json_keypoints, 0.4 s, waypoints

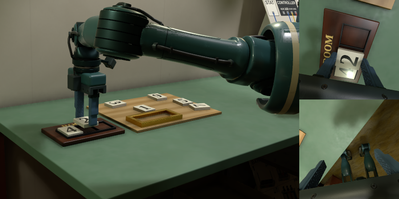R 417 4 280, 0 0 -100, 0 -100 0, 110. L 250 627 47, -1 0 -100, -77 -63 0, 55. Base. Camera -773 468 385, 96 0 -27, 1 -100 5
{"right": {"points": [416.6, 4.0, 400.1, 416.6, 69.0, 280.1, 416.6, -61.0, 280.1]}, "left": {"points": [251.1, 627.2, 166.5, 221.6, 603.4, 46.7, 279.4, 650.8, 46.3]}, "base": [0.0, 0.0, 0.000]}

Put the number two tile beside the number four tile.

{"right": {"points": [416.4, 3.8, 400.3, 416.4, 68.8, 280.3, 416.4, -61.2, 280.3]}, "left": {"points": [250.5, 625.9, 161.5, 225.1, 605.8, 41.6, 274.4, 646.3, 41.4]}}
